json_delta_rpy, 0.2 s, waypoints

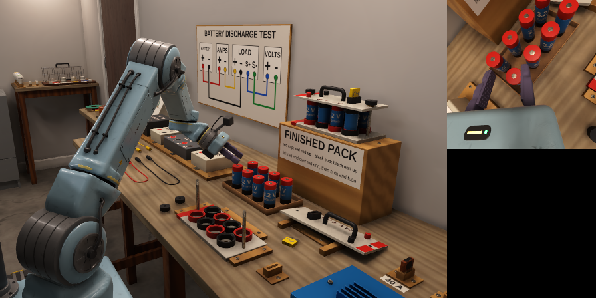R 588 257 99, 58 -58 -57, -71 -70 0, 45. Camera -21 -648 467, 51 81 -29, 85 -53 0

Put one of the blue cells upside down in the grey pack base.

{"arm": {"position": {"x": -0.1, "y": -2.2, "z": -9.0}, "rotation": {"roll": 0.0, "pitch": 0.0, "yaw": -0.1}}}
